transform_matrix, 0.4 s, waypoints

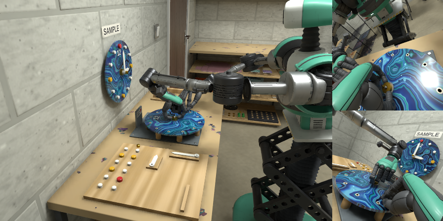R 512 14 58, 24 60 -76, 63 51 59, 0, tips 15 42 123, 22 49 125, 4 49 125, -12 50 122, -28 90 109. L 550 116 43, -1 0 -100, 86 51 -1, 11, tips 17 -29 107, 18 -65 108, 7 -45 62, -10 -42 56, -22 -41 51. Base. Camera 349 1050 528, 23 -88 -42, -97 -25 0
right matrix: -0.741 0.626 0.241 0.512 0.622 0.506 0.597 0.014 0.252 0.593 -0.765 0.058; gripper: 0.000; thumb: 0.015 0.042 0.123; index: 0.022 0.049 0.125; middle: 0.004 0.049 0.125; ring: -0.012 0.050 0.122; little: -0.028 0.090 0.109
left matrix: -0.506 0.862 -0.008 0.550 0.862 0.506 0.002 0.116 0.005 -0.006 -1.000 0.043; gripper: 0.011; thumb: 0.017 -0.029 0.107; index: 0.018 -0.065 0.108; middle: 0.007 -0.045 0.062; ring: -0.010 -0.042 0.056; little: -0.022 -0.041 0.051
base: 0.000 0.000 0.000

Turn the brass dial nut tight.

right matrix: -0.738 0.633 0.235 0.513 0.624 0.506 0.595 0.013 0.258 0.586 -0.768 0.053; thumb: 0.015 0.047 0.121; index: 0.021 0.043 0.123; middle: 0.004 0.047 0.125; ring: -0.013 0.049 0.121
left matrix: -0.801 0.598 -0.004 0.553 0.598 0.801 0.012 0.117 0.011 0.007 -1.000 0.046; gripper: 0.013; thumb: 0.017 -0.027 0.107; index: 0.018 -0.066 0.108; ring: -0.010 -0.041 0.056; little: -0.021 -0.041 0.051
